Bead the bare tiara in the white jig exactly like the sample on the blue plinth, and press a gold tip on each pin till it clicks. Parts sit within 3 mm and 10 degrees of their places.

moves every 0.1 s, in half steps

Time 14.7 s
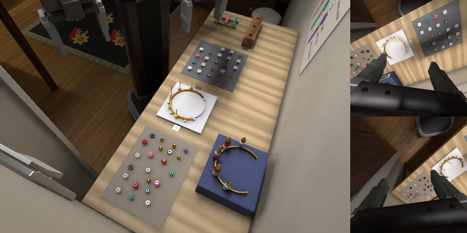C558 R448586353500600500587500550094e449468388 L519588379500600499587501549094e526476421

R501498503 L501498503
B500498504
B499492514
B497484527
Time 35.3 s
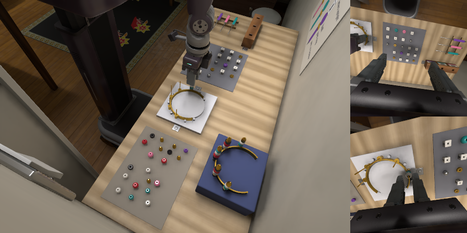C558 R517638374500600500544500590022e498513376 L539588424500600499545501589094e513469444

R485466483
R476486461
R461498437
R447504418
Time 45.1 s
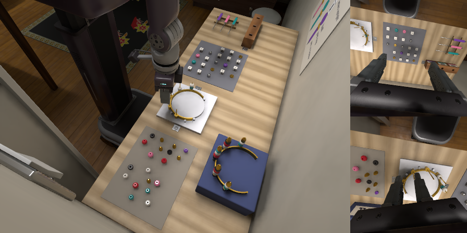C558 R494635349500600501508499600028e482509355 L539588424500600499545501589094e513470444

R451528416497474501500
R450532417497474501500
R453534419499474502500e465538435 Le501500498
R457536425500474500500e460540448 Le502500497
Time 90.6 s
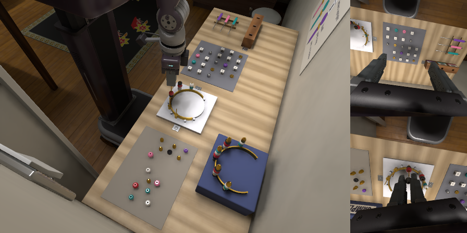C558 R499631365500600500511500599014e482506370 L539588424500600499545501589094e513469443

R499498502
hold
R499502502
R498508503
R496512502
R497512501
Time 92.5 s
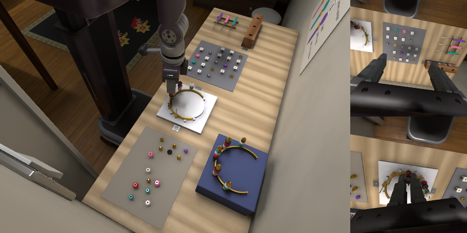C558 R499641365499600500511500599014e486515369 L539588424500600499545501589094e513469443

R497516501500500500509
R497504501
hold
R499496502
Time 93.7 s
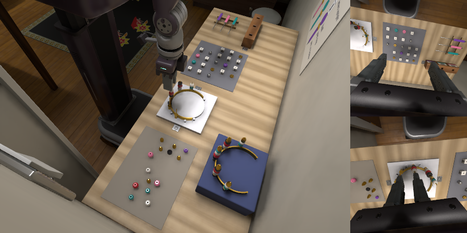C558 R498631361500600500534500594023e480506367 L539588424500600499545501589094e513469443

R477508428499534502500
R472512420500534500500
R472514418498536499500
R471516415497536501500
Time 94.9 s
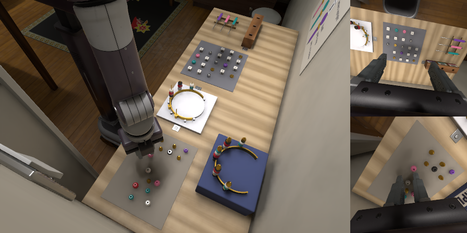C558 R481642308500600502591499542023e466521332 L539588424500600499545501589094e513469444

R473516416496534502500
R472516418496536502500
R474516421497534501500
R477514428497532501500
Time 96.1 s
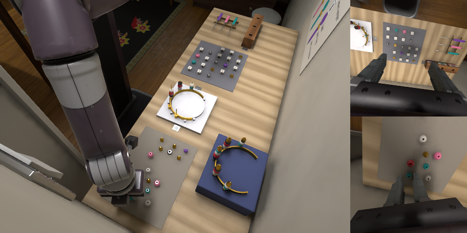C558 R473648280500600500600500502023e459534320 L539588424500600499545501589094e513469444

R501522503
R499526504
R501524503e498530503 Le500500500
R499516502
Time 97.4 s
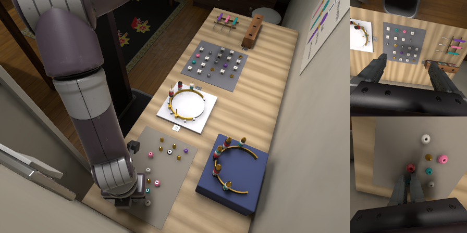C558 R473655280500600500600500502014e459541320 L539588424500600499545501589094e513469444

R501464503
R501458506500496500500
R501462516500490500500
R509466536500484500500
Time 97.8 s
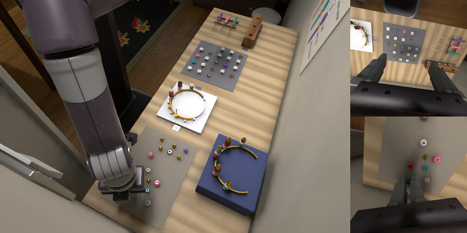C558 R474646283500600499600500507014e459533321 L539588424500600499545500589094e513469444

R518472558503480499500
R523472579503480499500
R525472590500478500500
R528474594500478500500
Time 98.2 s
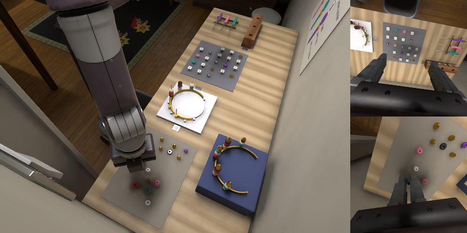C558 R478641297500600499598500521014e463523329 L539588424500600499545500589094e513469444

R528476597503478499500
R528478597503478499500
R528480597503478499500
R528482597503478499500
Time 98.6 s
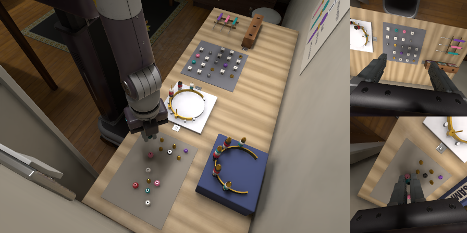C558 R485636320500600499592501539014e469514340 L539588424500600499545500589094e513469443

R530482598503478499500
R530482598503478499500
R528484597501478498500
R528486597501478498500e520482562
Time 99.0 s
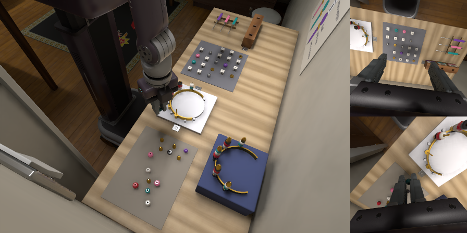C558 R491632341500600499584501554014e474509352 L539588424500600499545500589094e513469443

R530488598503480499500e519488564
R530490598503478499500
R527494591503478499500
R522498571503482499500
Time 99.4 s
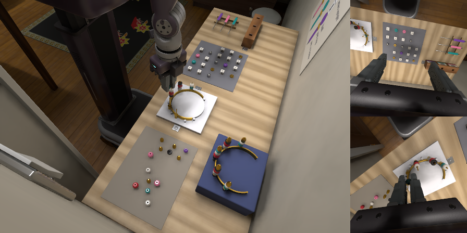C558 R497631361499600499575501566014e479506366 L539588424500600499545501589094e513469443

R514500551503488499500
R508500527
hold
R499500502
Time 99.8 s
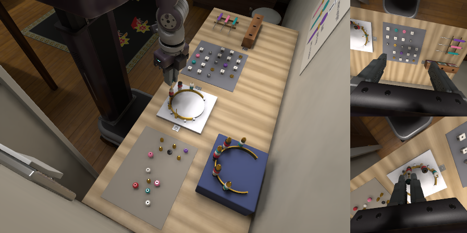C558 R499631365500600500572500569014e481506370 L539588424500600499545501589094e513469443

hold
hold
hold
R499504502
R499510502
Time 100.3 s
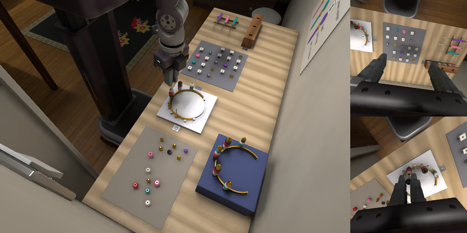C558 R499632365500600500572500569014e481507370 L539588424500600499545501589094e513469443

R499512502
R499510502
R500508500
R497506501
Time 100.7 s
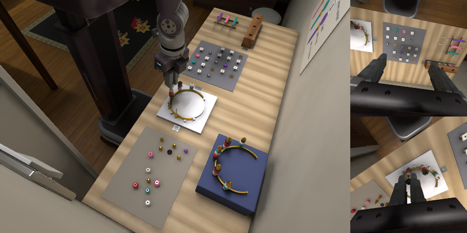C558 R499634365500600500572500569014e482509370 L539588424500600499545501589094e513469443

R497506501
R499506502
hold
hold
hold
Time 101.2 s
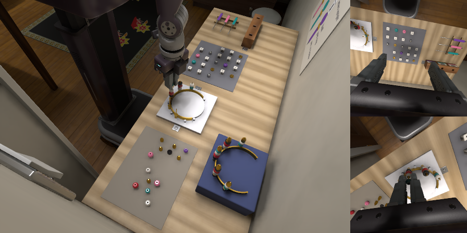C558 R499636366500600500572500569014e483510370 L539588424500600499545501589094e513469443

hold
hold
R497500501
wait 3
R497506501
R497512501
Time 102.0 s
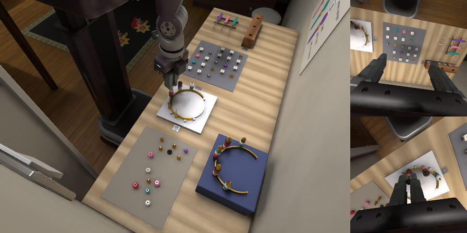C558 R499636365500600500572500569014e483511370 L539588424500600499545501589094e513469443

R499514502
R499512502500500500510
R497508501498500499508
hold
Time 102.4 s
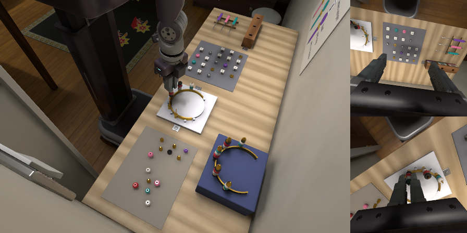C558 R498639365499600500572501569014e484514370 L539588424500600499545501589094e513469443

hold
hold
hold
R500496500
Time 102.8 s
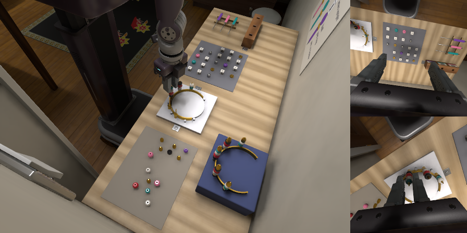C558 R498639365500600500572500569022e484514370 L539588424500600499545501589094e513469443

R500480500
R499462502
R499452502
R496450499
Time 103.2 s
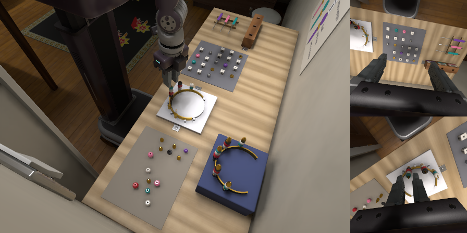C558 R499631365500600499573500569022e481507371 L539588424500600499545501589094e513469443

R494464488
R492486473502502501500
R487504448
R482516427e487520452 Le498500499
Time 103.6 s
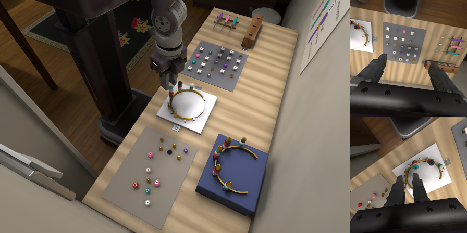C558 R497629359500600500573500568022e479504366 L539588424500600499545501589094e513469443

R478524412
R475526410497502501504
R476528408
R476528408497502501500
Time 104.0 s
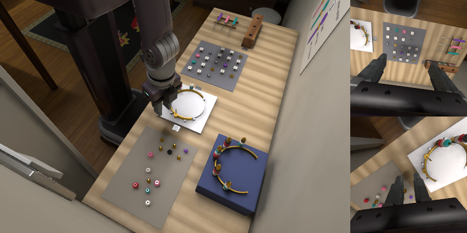C558 R492635337500600501574499567026e476511353 L539588424500600499545501589094e513469444

R476528408
R474528407497502501500
R476530408
R476528408497502501500
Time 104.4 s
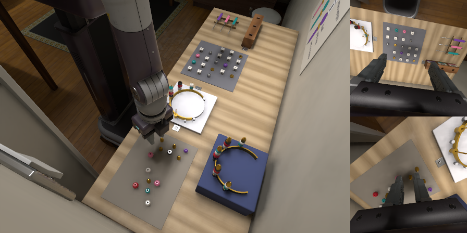C558 R487642317500600501575499566026e472519339 L539588424500600499545501589094e513469444

R477526409
R478524415497502501500
R482518434
R487510455
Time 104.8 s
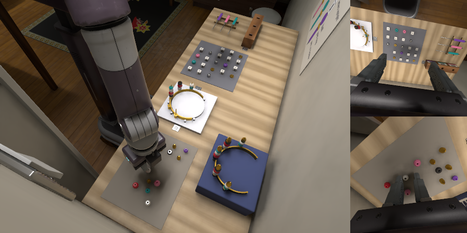C558 R483647301500600501575499566026e467528329 L539588423500600499545501589094e513469444

R493504478
R497500493
hold
hold
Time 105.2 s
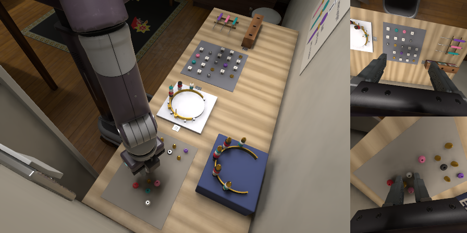C558 R483648299500600500575500566026e467529328 L539588424500600499545501589094e513469444

hold
hold
hold
R501496503
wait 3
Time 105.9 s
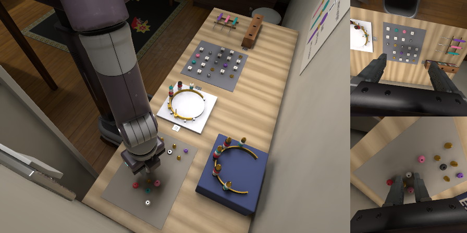C558 R483648299500600500575500566026e467529328 L539588424500600499545501589094e513469444

R499510502
R499524502
R501528503
R499526504
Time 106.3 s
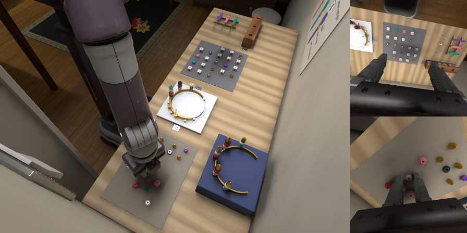C558 R483652299500600500575500566026e467533327 L539588424500600499545501589094e513469444

R499516502
R499508502
hold
hold
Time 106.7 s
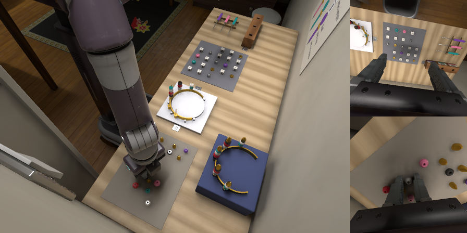C558 R483655299500600500575500566026e468535327 L539588424500600499545501589094e513469444

R499498502500500500484
hold
hold
hold
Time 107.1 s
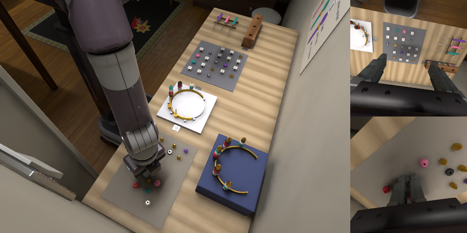C558 R483655299500600500575500566014e468536327 L539588424500600499545501589094e513469444

R499494502
R499480502500500500494
R499468504
R503466514e498474518
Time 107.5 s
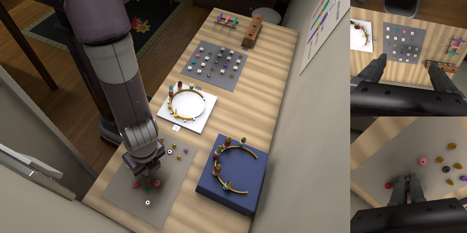C558 R483651299500600500575500566014e467532328 L539588423500600499545500589094e513469443

R506468526e502472521 Le500500500
R512466550
R518464573
R522466585
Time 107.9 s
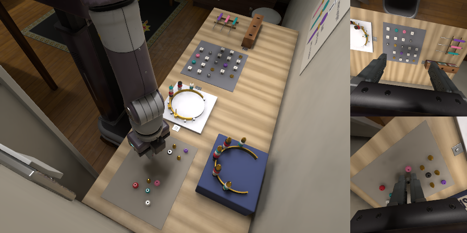C558 R486643311500600499575501566014e469524334 L539588424500600499545500589094e513469443

R523468591
R525470595
R525472595
R525476595
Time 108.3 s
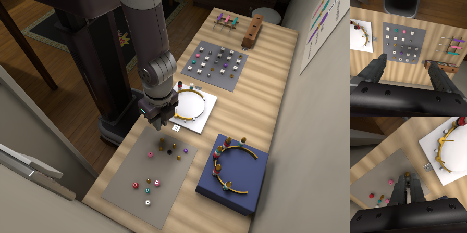C558 R492637331500600499576501566014e474515346 L539588424500600499545500589094e513469443

R525478595
R523482594
R521488590
R517494570
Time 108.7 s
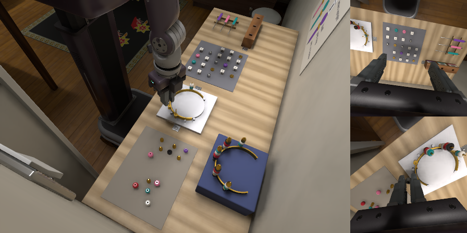C558 R496634350499600499575501566014e479510358 L539588424500600499545501589094e513469443

R512500550
R506502526
hold
hold
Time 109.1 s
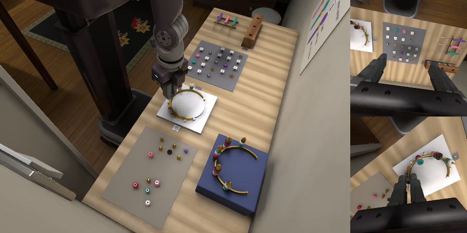C558 R498634354500600500575500566014e481510362 L539588424500600499545501589094e513469443

R499498502
hold
R499504502
R498512503
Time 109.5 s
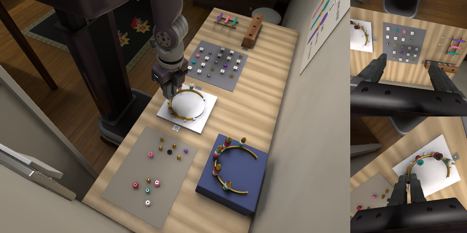C558 R498635354500600500575500566014e481510362 L539588424500600499545501589094e513469444

R499512502
R497510501
R497508501
R499506502
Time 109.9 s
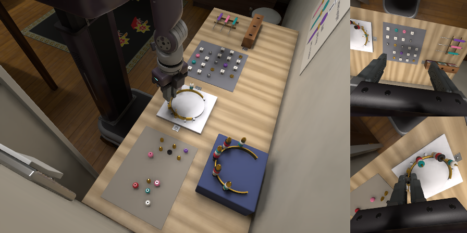C558 R498638354500600500575500566014e482512362 L539588424500600499545501589094e513469444

R499506502
R499506502
hold
hold
hold
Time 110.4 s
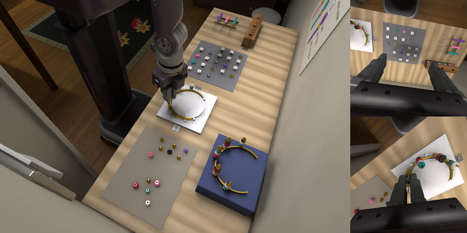C558 R498639354500600500575500566014e482514362 L539588424500600499545501589094e513469444

R497508501
R497520501
R499530502e503530499 Le502500501
R500534500
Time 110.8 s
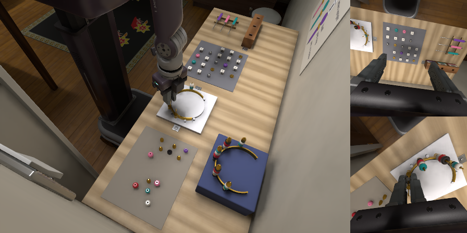C558 R498643354499600500575500566014e483518361 L539588424500600499545501589094e513469444

R499530502
R499522502498500499510
R499512502498500499508
hold
